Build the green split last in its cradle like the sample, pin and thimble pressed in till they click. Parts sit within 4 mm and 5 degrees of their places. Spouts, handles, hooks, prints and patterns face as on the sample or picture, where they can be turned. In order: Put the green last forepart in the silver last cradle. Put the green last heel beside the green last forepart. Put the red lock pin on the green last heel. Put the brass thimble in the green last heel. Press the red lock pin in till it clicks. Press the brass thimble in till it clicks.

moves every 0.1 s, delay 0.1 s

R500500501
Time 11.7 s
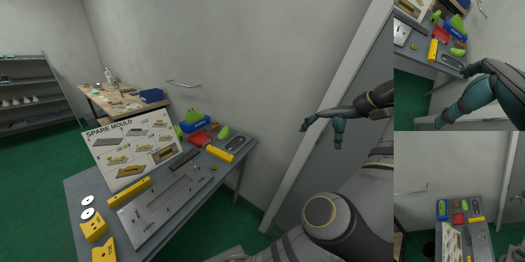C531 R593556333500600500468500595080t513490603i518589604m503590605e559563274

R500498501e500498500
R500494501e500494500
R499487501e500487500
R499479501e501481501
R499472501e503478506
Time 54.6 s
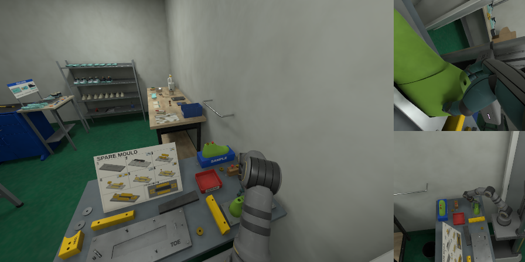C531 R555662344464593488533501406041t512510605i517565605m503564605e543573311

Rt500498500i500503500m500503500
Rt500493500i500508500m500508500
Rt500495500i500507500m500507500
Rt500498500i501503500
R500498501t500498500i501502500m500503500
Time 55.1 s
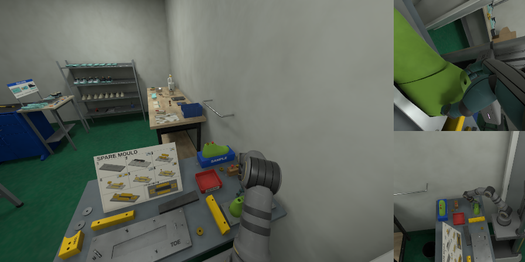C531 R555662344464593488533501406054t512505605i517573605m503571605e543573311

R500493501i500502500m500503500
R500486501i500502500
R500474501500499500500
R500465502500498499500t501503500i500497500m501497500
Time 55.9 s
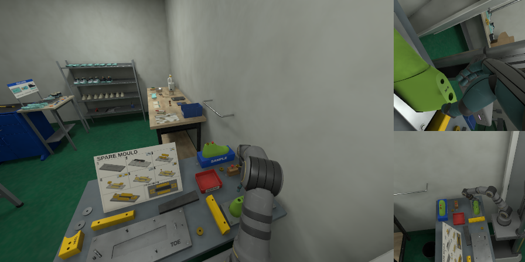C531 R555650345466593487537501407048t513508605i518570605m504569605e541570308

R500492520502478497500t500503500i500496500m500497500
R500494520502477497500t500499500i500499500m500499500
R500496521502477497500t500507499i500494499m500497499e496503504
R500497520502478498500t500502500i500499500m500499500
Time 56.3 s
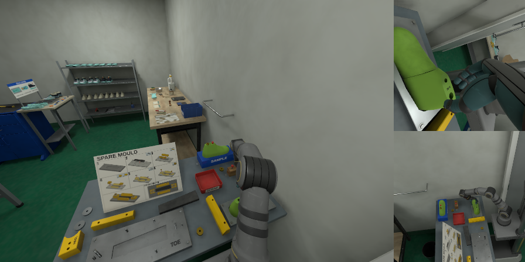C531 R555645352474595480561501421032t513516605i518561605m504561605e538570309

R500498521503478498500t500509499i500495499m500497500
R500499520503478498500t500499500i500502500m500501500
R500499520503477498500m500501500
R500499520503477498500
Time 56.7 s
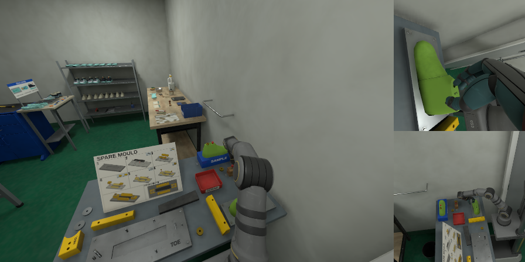C531 R556645359482596477580501441023t513522604i518557605m504559605e536571310

R500499520504477498500
R500500520504478498500
R500500520504478499500
R501500520504478499500
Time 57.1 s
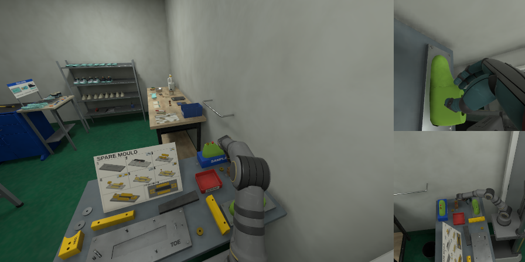C531 R556645366491597477594501465029t513518604i518560605m504560605e534571310

R501499520504477499500
R501499520504477499500
R500499520504477500500
R500500520504478500500
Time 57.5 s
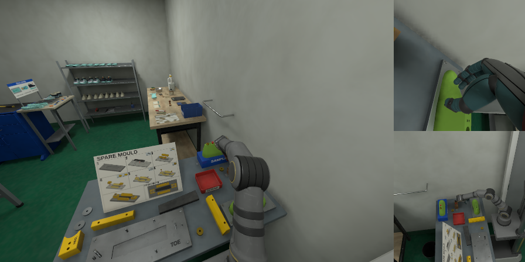C531 R557644373498598480600500492029t513518604i518560605m504560605e533569309

R501500520504478500500
R501500519504478500500
R501500519503477501500
R501499519503477501500
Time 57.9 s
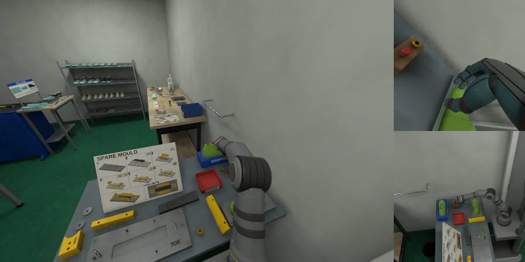C531 R557645381503599484598500520029t513518604i518560605m504560605e533568308

R501499520504477501500e508498495
R501499520504478502500
R502500520504478502500
R502501519503478502500
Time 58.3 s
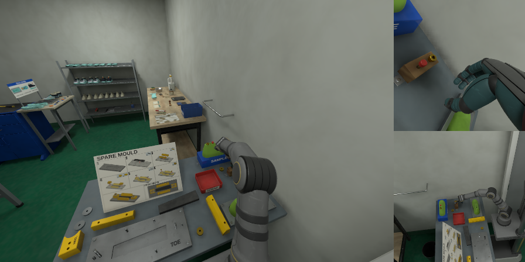C531 R557644388505599490589500546029t513518604i518560605m504560605e535567306

R501501519503477502500
R501502519503477502500
R502502520503478503500
R502504520503478503500
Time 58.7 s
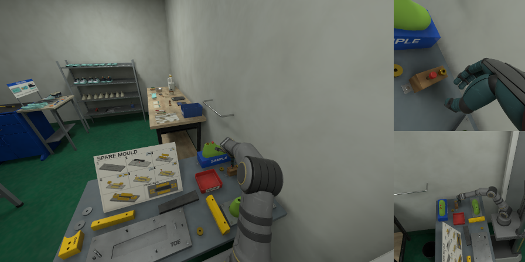C531 R558645395505600494573500569029t513518604i518560605m504560605e538567305

R502505519503478503500
R501507518502478503500
R502510517502480503500
R501513516502482503500
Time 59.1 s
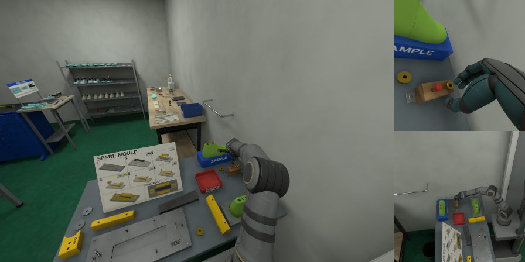C531 R558646402503600498551500586029t513518604i518560605m504560605e543569306

R501516512502488502500
R500516507501493501500
R500511503
hold
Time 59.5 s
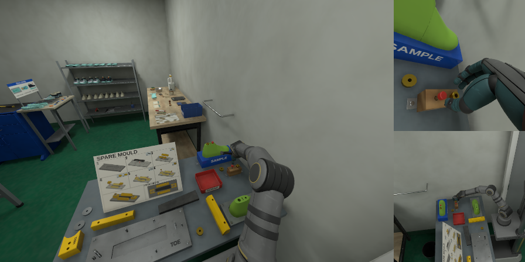C531 R558651406500600500537500593029t513518604i518560605m504560605e548574309

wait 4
R500500500
hold
hold
R500505500
R500510500
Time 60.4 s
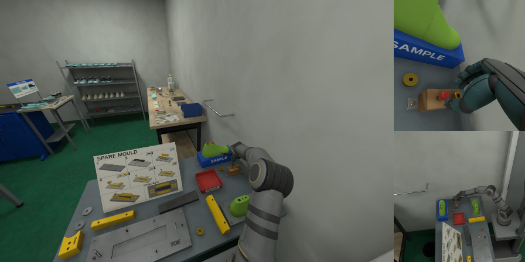C531 R558653406500600500536500593029t513518604i518560605m504560605e549574309

R499515500
R500516500
R499514500
R500511500
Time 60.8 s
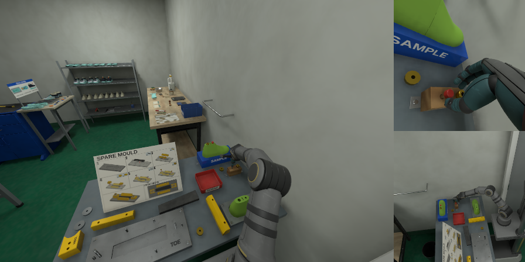C531 R558657406500600500535500594029t513518604i518560605m504560605e548575311

R500506500
R500503500500499500500
hold
Rt500503500i500498500m500498500
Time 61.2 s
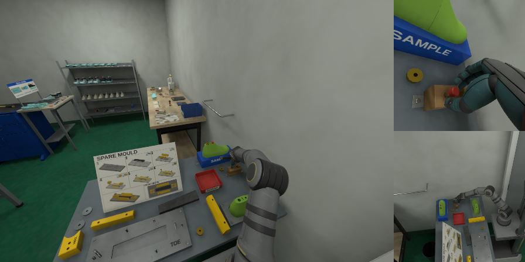C531 R558660406500600500535500594029t513518604i518560605m504560605e548576312

Rt500505500i500496500m500496500
Rm500496500
Rt500504500i500496500m500496500
Rt500504500i500496500m500496500
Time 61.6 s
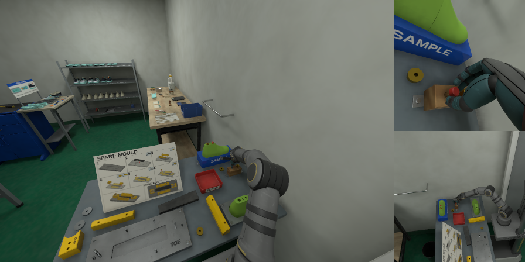C531 R558660406500600500535500594022t513522604i518557605m504557605e548576312

Ri500496500m500496500
Rt500503500i500496500m500496500
Rt500504500i500496500m500495500
Ri500496500m500495500
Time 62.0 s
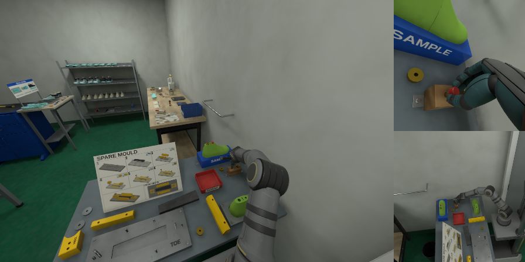C531 R558660406500600500535500594014t513525604i518553605m504553605e548576312

Rt500499500i500501500m500495500
Rt500503499i500499499m500500499
Rt500508498i500496499m500500499
R500499500t501510497i500495499m500500499
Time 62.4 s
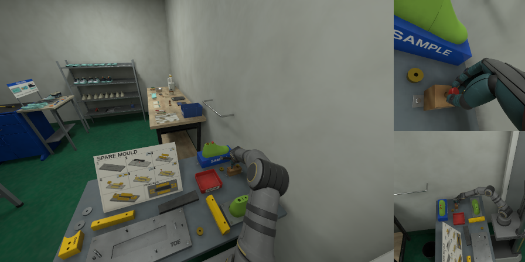C531 R558660406500600500535500594011t513526605i518551605m504549605e548576312

R500494500t500508498m500498499
R500487500m500497499
R500476500i499495498
R500466500e505491488
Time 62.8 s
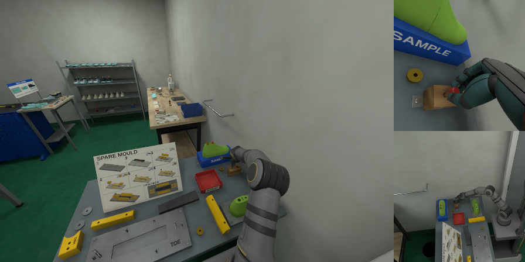C531 R558659406500600500535500594009t513528604i518551605m503550605e548576311

R500460497
R501458491500498500500
R501462476500492500500
R501466460500486500500
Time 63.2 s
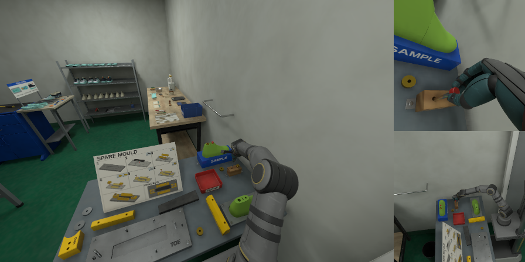C531 R558646405500600500534500594009t512528604i517550605m503550605e550572306

R502473446500481500500
R502477440499479500500t501509498i500494499m500497499
R502482439499479500500t502510497i500494498m500496499
R501484442499480500500i500493498
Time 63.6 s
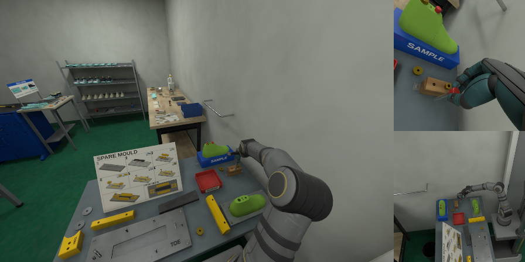C531 R559636389500600501515499599009t512528604i517550605m503550605e551562289

R501486443499480501500e504492446
R501486443499480501500t501510497e511500444
R502486442499480501500
R502487440500479501500
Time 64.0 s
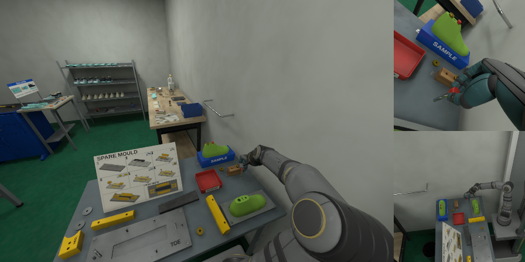C531 R559631368500600500491500600009t513528604i518550605m503549605e552559270

R502495445500482500500
R502507457500487500500
R501517473500492500500
R500520488
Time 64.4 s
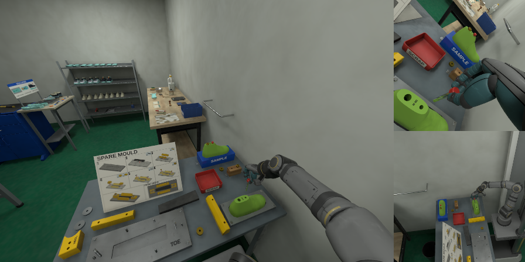C531 R560629349501600500470500595009t513528604i518550605m503549605e558564250

R500516496t500506498i500495498m501497498
hold
R499503501499500500500
Ri499496499m500498499
